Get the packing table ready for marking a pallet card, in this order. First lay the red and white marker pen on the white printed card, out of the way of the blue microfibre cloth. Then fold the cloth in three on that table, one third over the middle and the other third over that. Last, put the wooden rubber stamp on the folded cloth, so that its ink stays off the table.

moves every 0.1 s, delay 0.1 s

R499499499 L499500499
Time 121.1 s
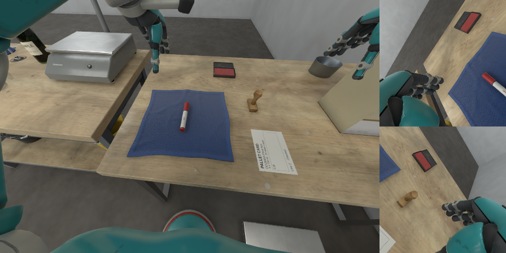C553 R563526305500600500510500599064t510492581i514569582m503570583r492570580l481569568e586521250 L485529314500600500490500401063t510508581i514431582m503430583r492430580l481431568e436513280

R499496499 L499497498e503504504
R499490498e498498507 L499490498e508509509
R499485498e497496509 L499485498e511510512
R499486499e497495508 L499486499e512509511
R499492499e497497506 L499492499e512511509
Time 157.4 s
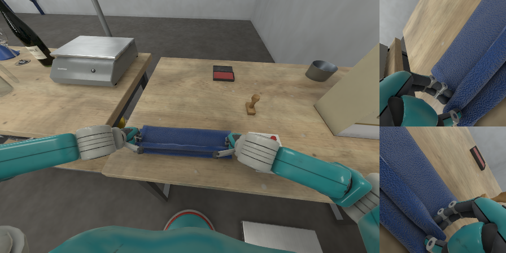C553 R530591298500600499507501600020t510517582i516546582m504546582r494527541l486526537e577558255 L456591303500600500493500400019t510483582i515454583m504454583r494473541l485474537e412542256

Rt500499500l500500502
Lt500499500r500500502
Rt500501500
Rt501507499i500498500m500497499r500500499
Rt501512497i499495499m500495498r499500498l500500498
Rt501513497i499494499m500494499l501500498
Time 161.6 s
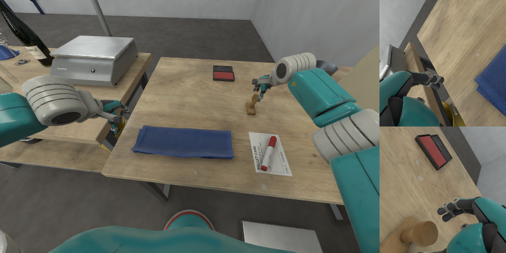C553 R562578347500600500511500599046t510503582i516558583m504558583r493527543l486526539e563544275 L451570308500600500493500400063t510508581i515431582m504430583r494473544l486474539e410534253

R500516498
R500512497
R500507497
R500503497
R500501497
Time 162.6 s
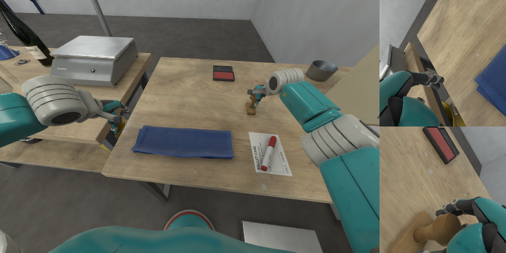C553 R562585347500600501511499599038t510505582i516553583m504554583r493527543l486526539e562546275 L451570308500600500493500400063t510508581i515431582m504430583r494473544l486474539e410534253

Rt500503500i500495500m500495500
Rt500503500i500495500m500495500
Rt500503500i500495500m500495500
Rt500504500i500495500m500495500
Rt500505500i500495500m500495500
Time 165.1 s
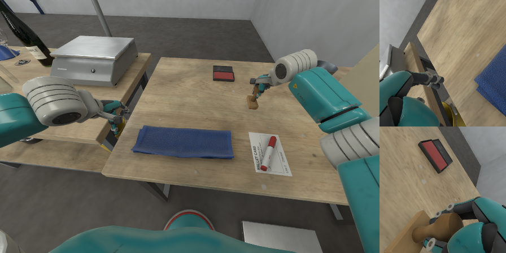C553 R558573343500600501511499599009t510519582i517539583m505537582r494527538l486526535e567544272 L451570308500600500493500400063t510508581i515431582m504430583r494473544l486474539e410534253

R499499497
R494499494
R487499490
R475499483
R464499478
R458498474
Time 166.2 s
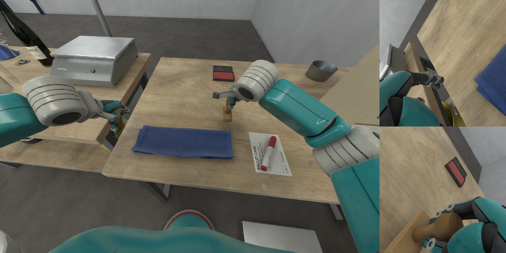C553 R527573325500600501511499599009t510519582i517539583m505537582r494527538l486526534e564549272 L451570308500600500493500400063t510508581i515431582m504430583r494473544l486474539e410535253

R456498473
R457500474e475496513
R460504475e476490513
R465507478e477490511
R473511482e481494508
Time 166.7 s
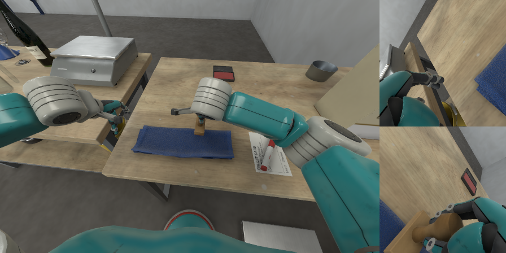C553 R504574311500600501511499599009t510519582i517539583m505537582r494528537l486527534e552547278 L451570308500600500493500400063t510508581i515431582m504430583r494473544l486474539e411535253

R481514487e486496505
R490514492e492499502
R497512496e496499501
R501509498e499498501
R501505499t502512496i498492497m499495497r500501500e500498501
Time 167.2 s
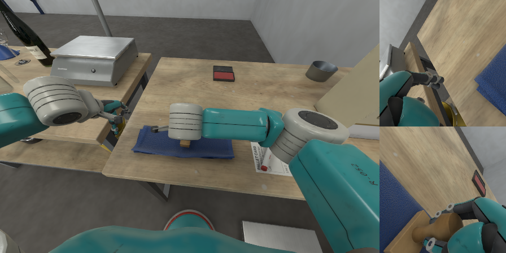C553 R497580307500600501511499599009t510519582i517539583m505537582r494528537l486527534e548546280 L451570308500600500493500400063t510508581i515431582m504430583r494473544l486474539e411535253

Rt501504499i499497499m500498499r500501500
R501500499t500499500i500501500m500501500r500499500
Rt500497500i500503500m501503500r500499500
Rt499495500i500505500m500505500
Rt499484500i500518500m500520500r500500502l500500502
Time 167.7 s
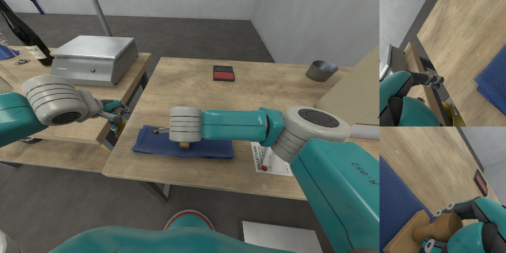C553 R497581307500600501511499599016t510516582i517542583m505540582r494527537l486527534e548546280 L451570308500600500493500400063t510508581i515431582m504430583r494473544l486474539e411535253

Ri499517500l500499502
Rt500492500i499511500r500499505l500499504
Rm500504500l500500502
Rl500499503
Rr500500502
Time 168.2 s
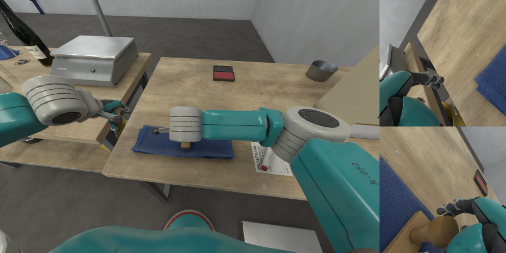C553 R497581307500600501511499599045t510503582i516558583m505559583r494526542l486526538e548546280 L451570308500600500493500400063t510508581i515431582m504430583r494473544l486474539e411535253

hold
hold
R501494499t500489499i499511499m500511500
R501488499
R502479498
R504472498e502476504
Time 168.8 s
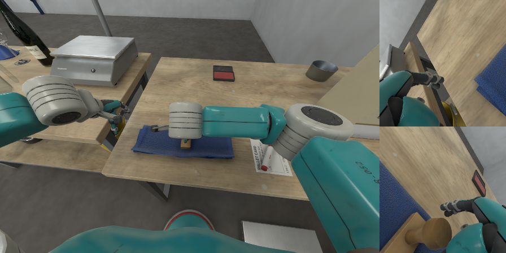C553 R497575307500600501511499599064t510493581i515569582m505569583r494526544l486525539e549543280 L451570308500600500493500400063t510508581i515431582m504430583r494473544l486474539e411535253

R513471496
R525474494
R538479492
R548483490
R552485489
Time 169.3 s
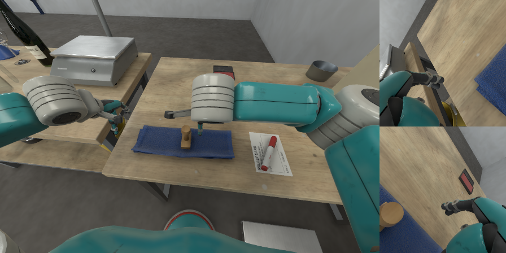C553 R512564305500600501511499599064t510493581i515569582m505569583r494526544l486525539e563534277 L451570308500600500493500400063t510508581i515431582m504430583r494473544l486474539e411535253

R552486488
R550487489
R546488490
R536491492
R524494494
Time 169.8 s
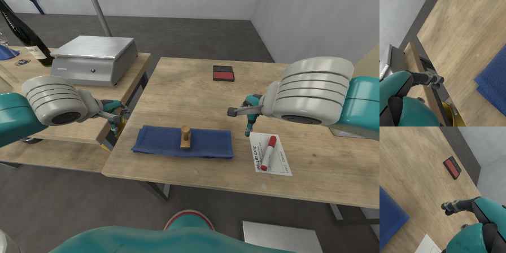C553 R537558300500600501511499599064t510493581i515569582m505569583r494526544l486525539e582531260 L451570309500600500493500400063t510508581i515431582m504430583r494473544l486474539e410535253

R512497497
hold
hold
hold
hold
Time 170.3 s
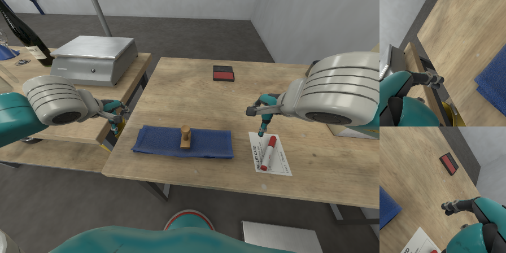C553 R539557300500600501511499599064t510493581i515569582m505569583r494526544l486525539e584531257 L451570309500600500493500400063t510508581i515431582m504430583r494473544l486474539e410535253

hold
R500499499
hold
hold
hold
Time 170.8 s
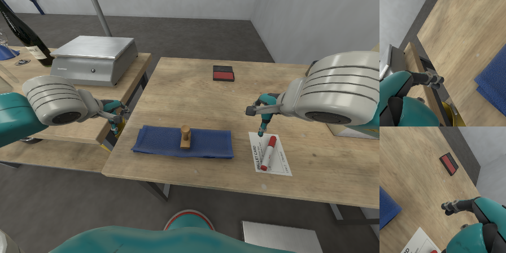C553 R539557300500600501511499599064t510493581i515569582m505569583r494526544l486525539e584531257 L451570309500600500493500400063t510508581i515431582m504430583r494473544l486474539e410535253

done
